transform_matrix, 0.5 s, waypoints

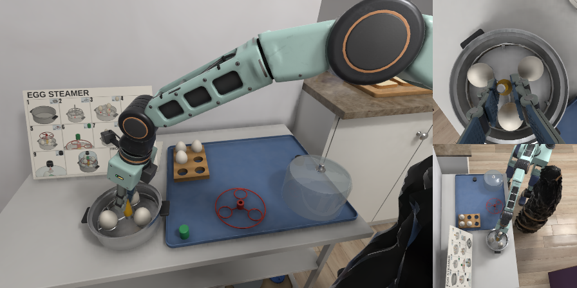R 816 -19 90, 39 -2 -92, -4 -100 0, 21. Base. Camera 485 306 544, 21 -79 -57, -97 -25 0
matrix: 0.921 -0.037 0.389 0.816 -0.033 -0.999 -0.016 -0.019 0.389 0.002 -0.921 0.090; gripper: 0.021
base: 0.000 0.000 0.000

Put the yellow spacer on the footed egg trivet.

matrix: 0.920 -0.036 0.390 0.817 -0.033 -0.999 -0.016 -0.019 0.390 0.002 -0.921 0.088; gripper: 0.031
